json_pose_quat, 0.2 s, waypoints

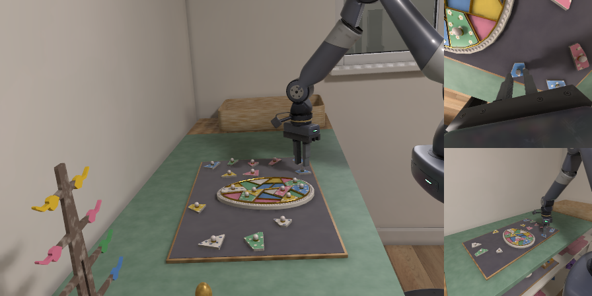R 466 -155 50, 0 0 -100, 65 -76 0, 24. Base. Camera 582 1128 484, 10 -95 -28, -99 -8 -8
{"arm": {"position": [0.466, -0.155, 0.050], "rotation": [0.001, -0.938, -0.347, 0.000], "gripper": 0.024}, "base": [0.000, 0.000, 0.000]}

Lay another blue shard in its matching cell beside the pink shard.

{"arm": {"position": [0.465, -0.155, 0.037]}}
